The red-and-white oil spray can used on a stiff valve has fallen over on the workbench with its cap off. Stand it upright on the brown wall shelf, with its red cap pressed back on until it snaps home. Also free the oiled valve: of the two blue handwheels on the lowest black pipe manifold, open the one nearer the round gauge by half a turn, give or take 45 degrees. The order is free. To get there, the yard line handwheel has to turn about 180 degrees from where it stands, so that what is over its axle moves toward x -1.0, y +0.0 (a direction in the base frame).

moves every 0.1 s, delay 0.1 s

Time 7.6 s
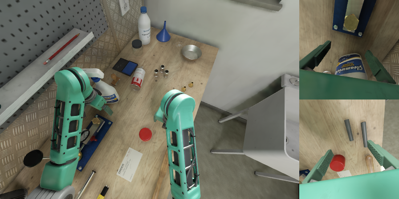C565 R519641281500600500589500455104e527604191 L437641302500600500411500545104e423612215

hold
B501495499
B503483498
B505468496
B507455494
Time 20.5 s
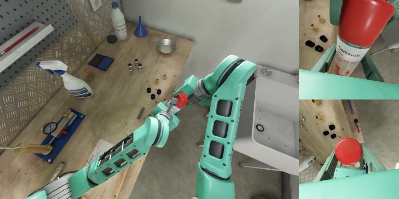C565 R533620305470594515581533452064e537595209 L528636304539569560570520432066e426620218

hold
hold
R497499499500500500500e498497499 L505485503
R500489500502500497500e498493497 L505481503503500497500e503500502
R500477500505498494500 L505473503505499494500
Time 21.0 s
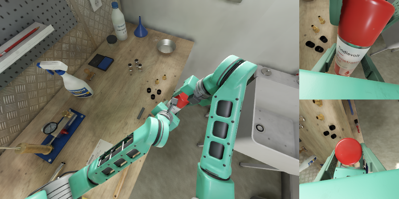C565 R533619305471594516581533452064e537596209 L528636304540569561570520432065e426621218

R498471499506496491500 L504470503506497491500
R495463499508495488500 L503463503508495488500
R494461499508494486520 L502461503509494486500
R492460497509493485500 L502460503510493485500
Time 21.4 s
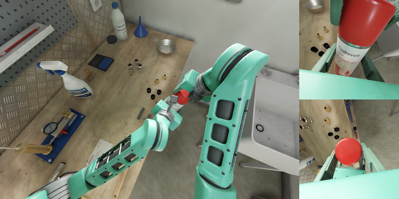C565 R533607305483596524588526459064e535592208 L529624305545558568576516437065e425621217

R492460497510492484500 L501459503511492484500
R492460497510492485500 L501458503511492484500
R492461497509493486500 L501461502510493486500
R494464497507494489500e491494500 L501463501508495489500e501500500
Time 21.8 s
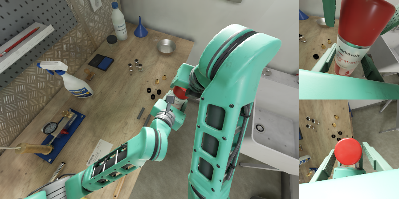C565 R529591304500593536595511471082e530588205 L530608306547538580584507447065e423622216

R496466497505496492500e493493504 L501466501506496492500
R498467498503498495500e496489508 L500466500503498495500
R499464499502499497500e497483510 L501465500502499497500e513497506
R500457500503499498500e499489507 L500466500e514497507
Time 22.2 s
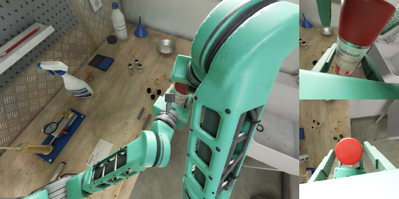C565 R528578303508590542597503476084e527586206 L530595306547527584587502451065e424622217

R500450501504500498500e499492508 L501469500e515497507
R500440501506500498500 L501467500501499499500
R501439502507500497500 L501468500
R504439501510500496500 L501469499501500499500
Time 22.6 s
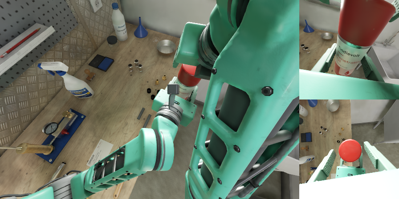C565 R528558303510587548597502477084e526578212 L530583306546526585588502452065e430621219

R508444499512501496500 L500466499501500499500
R516452495513501496500 L501467499
R524461491512501496500 L501467500501499498500
R529467488511501496500 L501469499
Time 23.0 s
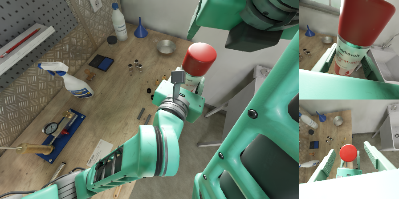C565 R532537302515578561597500476084e526569215 L530570306546525585588501452065e436618222

R529469487510501497500 L500471499
R525475489507501498500 L500475499
R518484492504500499500 L501486500
R510492496 L500492500501500499500
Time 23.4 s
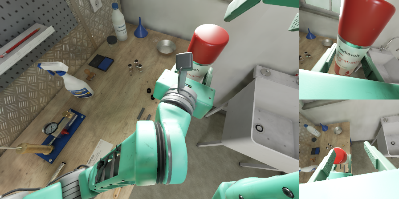C565 R543526297518570569597500475084e530569215 L530560305546524586588500453065e442614225

R504497498501500500500
R500500500
hold
hold
hold
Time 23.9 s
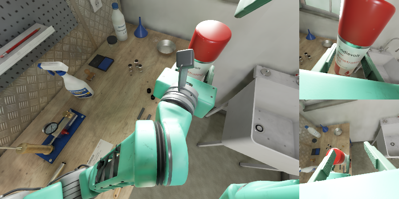C565 R544525297518569570597500475084e531568215 L530559305546523586588500453065e443614225

hold
B500498498
B500493493
B501487488
L501499500 B501481483
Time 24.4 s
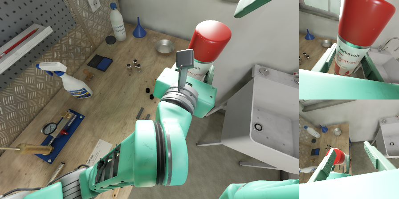C565 R544525297518569570597500475084e531568215 L530559305546523586588500453065e442614225

B501475478
B501470473
B502465468
B502461464
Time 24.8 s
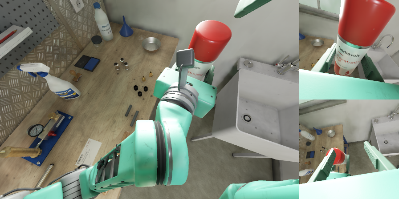C565 R544525297518569570597500475084e529568216 L530559305546523586588500453065e441614225

B502456460
B501452456
B501447451
B501443448
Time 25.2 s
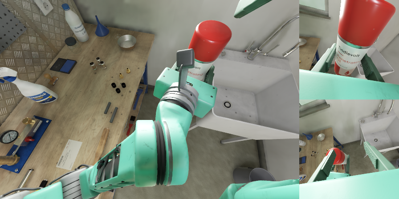C565 R544525297518569570597500475084e528568217 L531559306546523586588500453065e440614225

B502439445
B501436442
B501433439
B501430437
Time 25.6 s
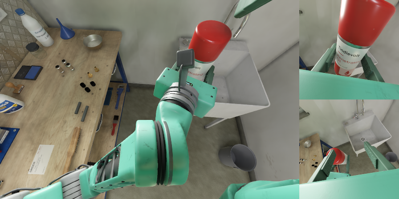C565 R544525297518569570597500475084e527568217 L531559306546523586588500453065e439614226

B501428435
B501427433
B500426432
B500425431
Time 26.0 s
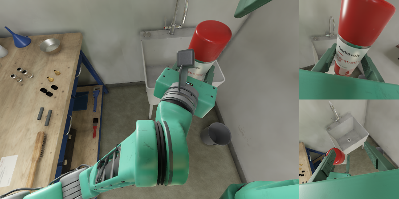C565 R544525297518569570597500475084e527568217 L531559306546523586588500453065e438614226

B500424431
B501424431
B501423430
B501424431
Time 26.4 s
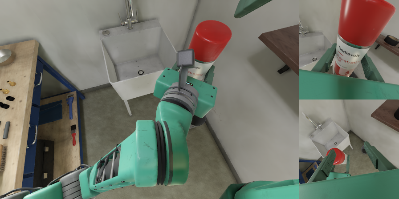C565 R544525297518569570597500475084e527568217 L531559306546523586588500453065e438614226

B501425432
B501427434
B500428435
B500430436
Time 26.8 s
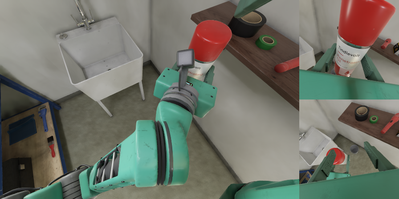C565 R544525297518569570597500475084e527568217 L531559306546523586588500453065e438614226

B501433439
B502437442
B501440445
B501443448
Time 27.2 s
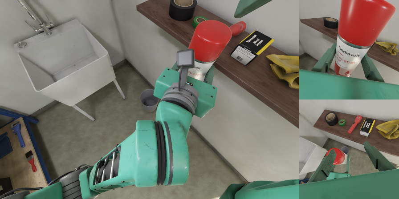C565 R544525297518569570597500475084e528568217 L531559306546523586588500453065e439614225

B501447452
B502451455
B502455459
B502460464
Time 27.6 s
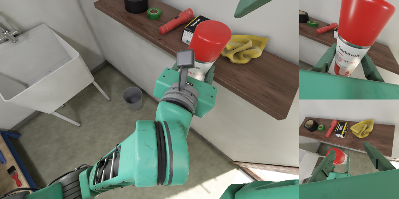C565 R544525297518569570597500475084e529568216 L531559305546523586588500453065e440614225

B501465468
B501471473
B501476478
B501481483
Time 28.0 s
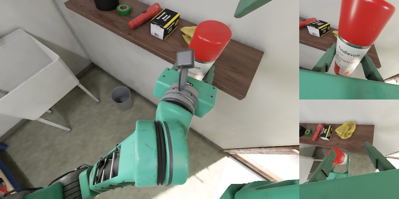C565 R544525297518569570597500475084e530568216 L531559305546523586588500453065e441614225

B501486487
B501492492
hold
hold
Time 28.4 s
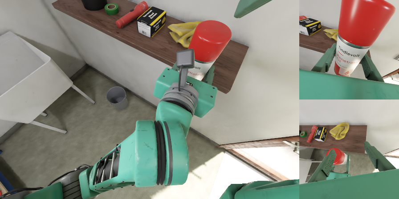C565 R544525297518569570597500475084e531568215 L531559305546523586588500453065e443614225

R502497504499500500460 L504497503500501500500
R506493509498500500460 L510494507
R513490518497499501460 L520491514500501500500
R518492525496499501500 L528491519500502500500
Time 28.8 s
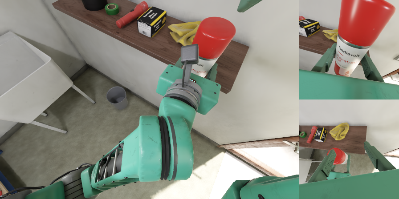C565 R546523299518570569597500475084e532566216 L533558307547523585588500452065e444613226

R522496531495498501460 L535493525
R523500534494498501460 L537496527
R523504536493498502460 L539499528
R521507535492498502467 L537501526
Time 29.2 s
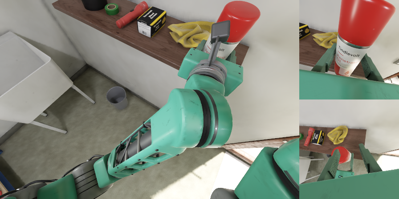C565 R554522311515576563598500478051e537557223 L547556317548524585587500451065e455608232

R516513532492498502500 L533505523
R511516527492498502500 L526508518
R503519520492499501500e502485503 L518511512e507498505
R498518514493499501500e498488500 L511511507e502501502
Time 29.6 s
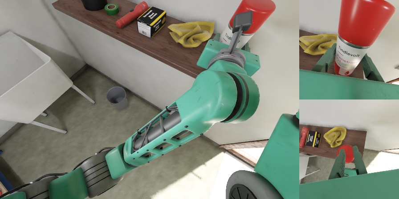C565 R560527323511583554598500480023e542549230 L559558325548524585587500451065e463603237

R494517507494498501500 L504510503
R495515504495498501500 L501507501
R497511501497499501500 L500505500
R499509500498500501500 L500505500
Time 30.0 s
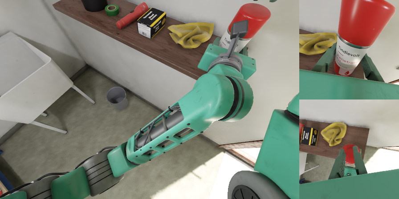C565 R558534326509588548598500482023e541547230 L560562327548523585587500451065e463605238

R500506499
R500502499499500500500
hold
hold
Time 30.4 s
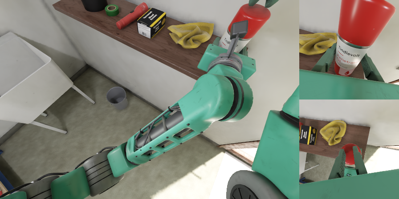C565 R558536326508588546598500482023e541547230 L560562327548523585587500451065e463605238

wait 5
R501501499
R501503499
R500506500
R499507500
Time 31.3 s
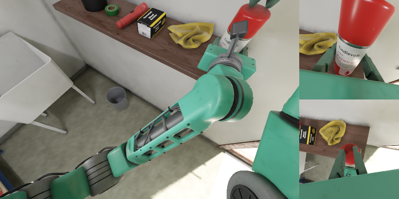C565 R559537325508588546598500482023e541548230 L560562327548523585587500451065e463605238

R499507500
R500507500
R500509500
R500511500
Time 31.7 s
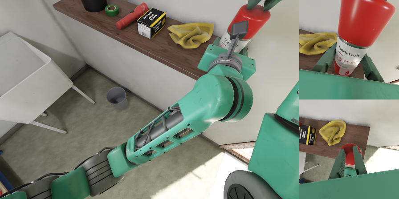C565 R558538325509588547598500482023e541550230 L560562327548523585587500451065e463605237

R499512500 L500505500
R499514500
R499515501
R499516501
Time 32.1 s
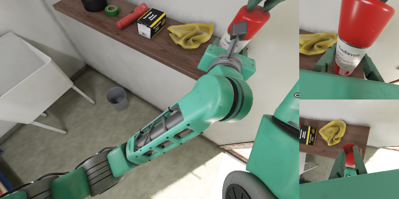C565 R558538325509587548598500482023e541551230 L560562327548523585587500451065e463605237

R499517501
R499519500
R499520500
R499522500
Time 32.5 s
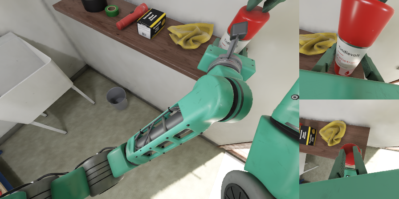C565 R558538325509587549598500482023e541552230 L560562326548523585587500451065e463605237

R499524500
R499525501
R499502498500500500500 L499501498500500500500
hold
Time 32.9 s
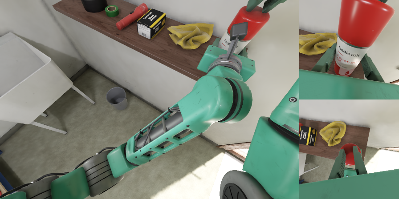C565 R558538325509586550598500482023e541553230 L560562326548523585587500451065e463605237

hold
hold
hold
hold
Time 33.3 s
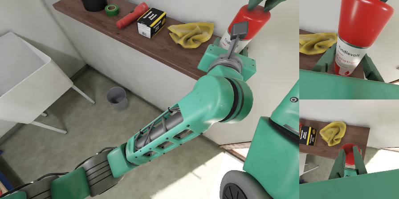C565 R558538325509586550598500482023e541553230 L560562326548522585587500451065e463605237

R500489500
R500477500
R500477500
R500491500
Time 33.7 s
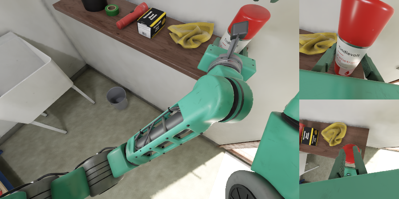C565 R558532325509586549598500482023e541549230 L560562326548523585587500451065e463605237

hold
hold
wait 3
R499501501
hold
